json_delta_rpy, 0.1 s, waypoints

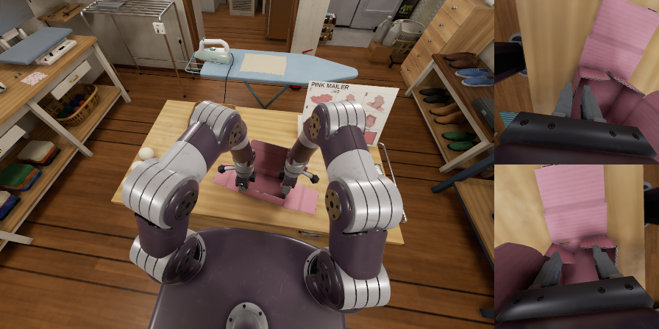R 417 -115 75, 1 0 -100, -99 17 -1, 60. L 386 70 80, 0 0 -100, 99 -11 0, 20. Base. Camera 9 8 845, 54 7 -84, 13 -99 0

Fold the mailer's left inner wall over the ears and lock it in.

{"right": {"position": {"x": -2.3, "y": 1.7, "z": -9.9}, "rotation": {"roll": 0.1, "pitch": 0.7, "yaw": 0.0}}, "left": {"position": {"x": 21.8, "y": 63.4, "z": 10.0}, "rotation": {"roll": 0.4, "pitch": -0.2, "yaw": 26.7}}, "base": {"forward": 0.8, "left": -0.4, "turn_left": 0.1}}
